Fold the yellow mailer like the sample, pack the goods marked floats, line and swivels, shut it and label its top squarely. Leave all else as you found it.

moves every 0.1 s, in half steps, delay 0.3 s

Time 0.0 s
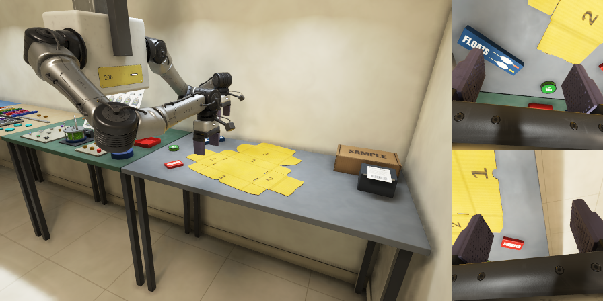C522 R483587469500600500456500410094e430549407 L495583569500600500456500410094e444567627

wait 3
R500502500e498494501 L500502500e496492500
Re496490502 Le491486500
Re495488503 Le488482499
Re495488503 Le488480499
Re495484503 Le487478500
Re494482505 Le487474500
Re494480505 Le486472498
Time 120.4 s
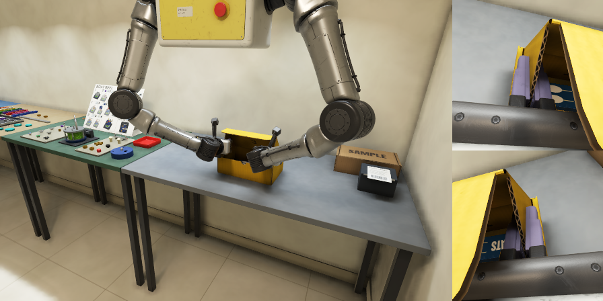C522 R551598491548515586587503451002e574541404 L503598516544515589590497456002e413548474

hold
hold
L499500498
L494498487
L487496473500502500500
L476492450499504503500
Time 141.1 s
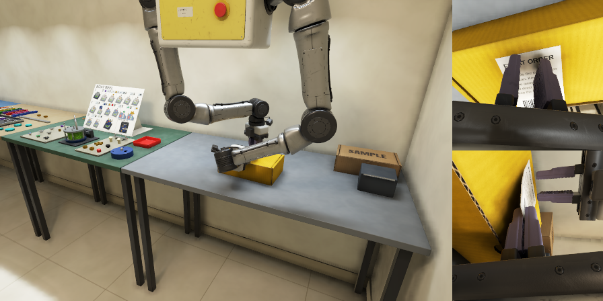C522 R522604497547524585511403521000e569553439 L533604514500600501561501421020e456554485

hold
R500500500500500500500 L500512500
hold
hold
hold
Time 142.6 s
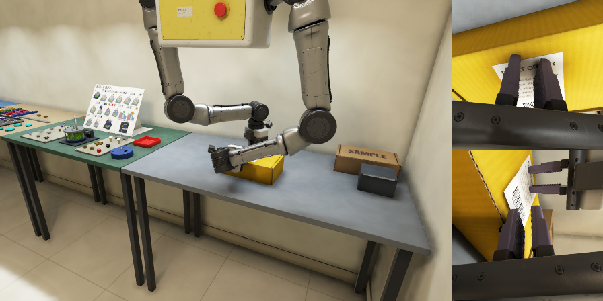C522 R519602490547524585512403521012e568553435 L533607514500600501561500421019e456554485

R566472453491498504540e574462455 L480486459
R577476458489498505540 L479502457
R582476463488498508540 L485516469
R581476465490496507540 L493520486
R576478468489498505535 L497518495
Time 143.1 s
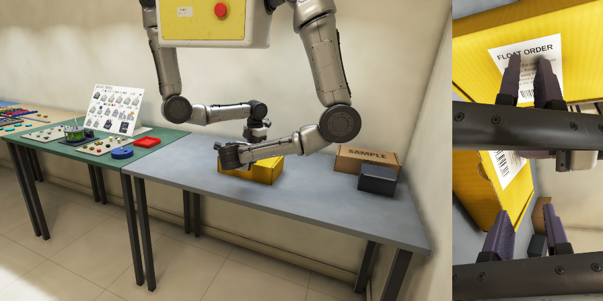C522 R527594474546530584514405527041e578546418 L530605509500600500561500421020e453554482

R557484475491498504500e557458488 L498512501
R536492483e536474496 L498510501
R516496492498500501500 L498500501
L496490497
R498500501 L488484479
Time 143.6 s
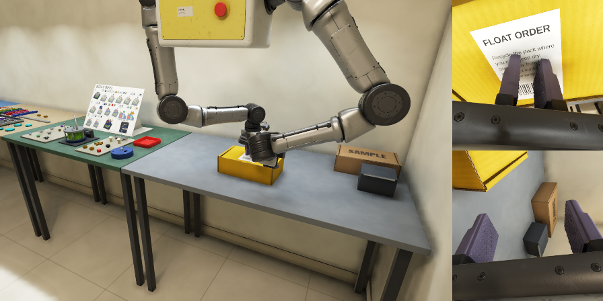C522 R547588465542542581519409537086e599532411 L528607505500600501561500421020e451554479

L481486460
L479502457
L485516469
L493522486
L498518496
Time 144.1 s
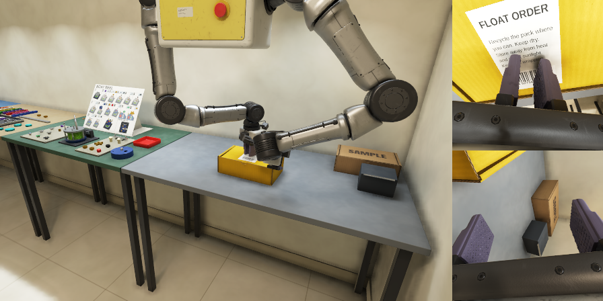C522 R549587464541542581519409538094e601531411 L526605501500600500561500421020e448553476

L498512501
hold
hold
L498504501
L497496499498500501540
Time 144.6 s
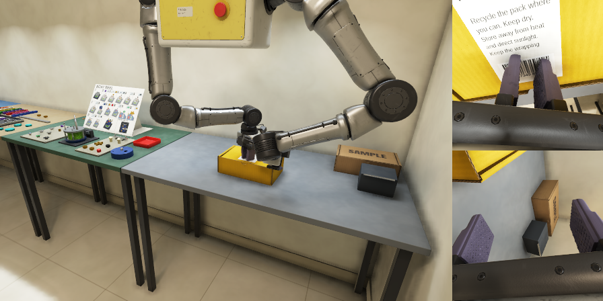C522 R549587464541542581519409538094e601531411 L524608497501600501561500421020e446553473

L488478503498500501540
L476460510498500501540
L455448517500500500540
R500500500 L438440523500500500540
L430440525500500500540
L433444526500500500540
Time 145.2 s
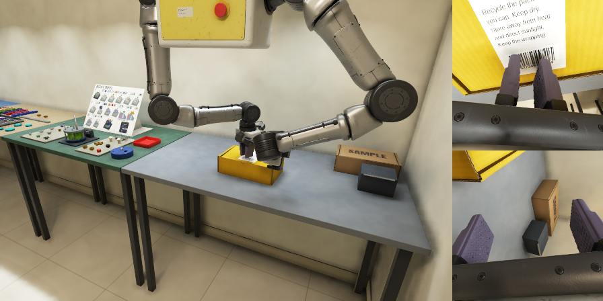C522 R549587464541542581519409538094e601531411 L521603498500600500561500421021e443553473

L448458521500500500540
L466472512501500502537
L483486506
hold
hold
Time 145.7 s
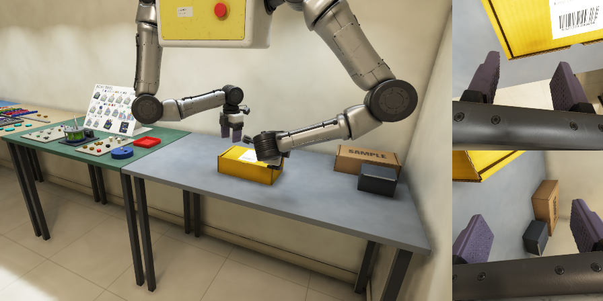C522 R549587464541542581519409538094e601531411 L505588504501600500561500421066e429552473

hold
hold
hold
hold
hold
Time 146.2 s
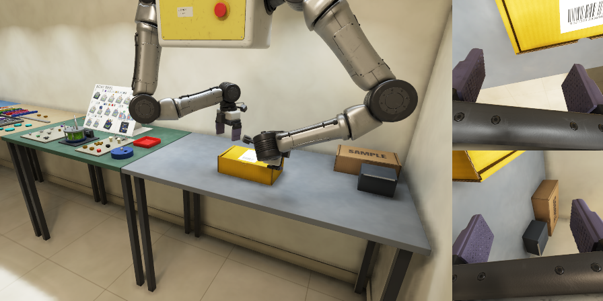C522 R549587464541542581519409538094e601531411 L502587505500600501561501421094e428552473

hold
hold
hold
hold
hold
